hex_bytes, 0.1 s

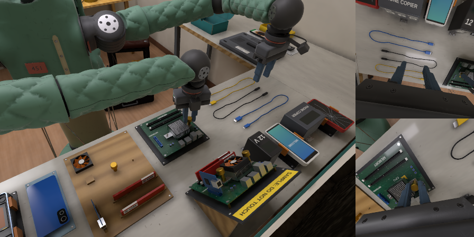R 57 522 515, 0 100 1, 97 0 25, 18. L 307 414 624, 0 100 0, -81 0 -58, 44. Camera 583, 2 71 70, 100 -3 0

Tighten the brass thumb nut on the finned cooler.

8008007FA7FB7FFA9BE778008008008008008009A8
